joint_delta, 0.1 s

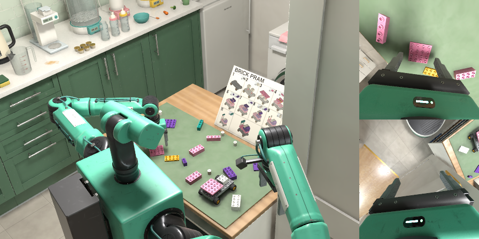R joints 134 65 -92 125 -52 109 -96, 364 -291 352, 0 0 -100, 30 96 0, 110. L joints 114 94 -120 125 85 -86 -84, 389 473 50, -1 -1 -100, 90 -43 0, 86. Torso joints 642. Base. Camera -309 -966 1314, 41 70 -58, 83 -55 -8

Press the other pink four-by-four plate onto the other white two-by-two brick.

L500500500500500500501500 B500500500
